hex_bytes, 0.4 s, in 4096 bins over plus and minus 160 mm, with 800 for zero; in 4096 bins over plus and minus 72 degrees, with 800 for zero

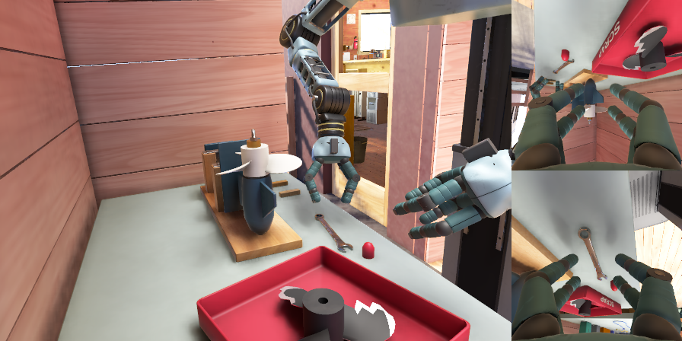R 148 291 731, -8 92 -38, 100 6 -7, 50, tips 19 -33 131, 19 33 131, -19 33 131, -19 -33 131. L 211 211 450, -65 57 50, -61 0 -79, 34, tips 19 25 131, 19 -25 131, -19 -25 131, -19 25 131. Base. Camera 355, -2 29 96, 100 7 0

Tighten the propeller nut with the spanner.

6AD7AE88C79B99F7238E0800800800800800800800800800800800800803807800800800800B2B800800800800800800800800800800800800800800800
